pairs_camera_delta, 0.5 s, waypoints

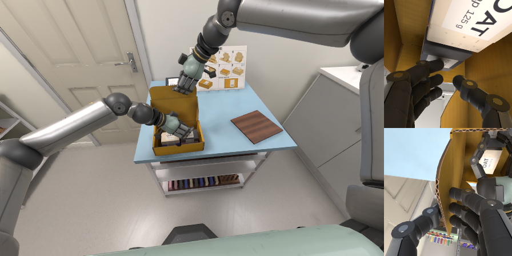R -51 -169 545, -52 47 71, 13 87 -48, 2, tips 0 -11 146, 23 10 148, 0 9 147, -23 8 147. L -25 3 634, 66 24 71, -42 -66 61, 13, tips 0 16 145, 23 -15 146, 0 -14 147, -23 -15 147. Base. Head -6 47. Camera 549, 0 -68 -73

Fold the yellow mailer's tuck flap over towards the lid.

R: position x=+1 y=+9 z=+7 rotation rx=+20.7 ry=-2.2 rz=+1.8 grip=-2 thumb thumb_x=+0 thumb_y=+22 thumb_z=-12 index index_x=+0 index_y=-13 index_z=-6 middle middle_x=+0 middle_y=-10 middle_z=-4 ring ring_x=+0 ring_y=-11 ring_z=-5 | L: position x=+1 y=+15 z=+11 rotation rx=-0.4 ry=-0.4 rz=+0.5 grip=+1 thumb thumb_x=+0 thumb_y=+0 thumb_z=+0 index index_x=+0 index_y=-22 index_z=+6 middle middle_x=+0 middle_y=+0 middle_z=+0 ring ring_x=+0 ring_y=+0 ring_z=+0
